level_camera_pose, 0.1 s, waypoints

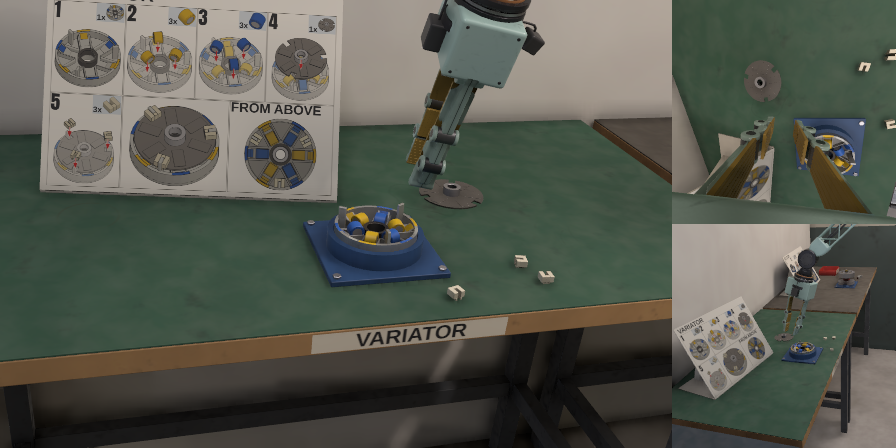R 154 438 1021, -18 96 22, 2 22 -97, 39. Camera 529, 4 47 88, 100 -7 0
R538610505482596522502522403039

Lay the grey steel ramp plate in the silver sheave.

R544611513476595518496518402039
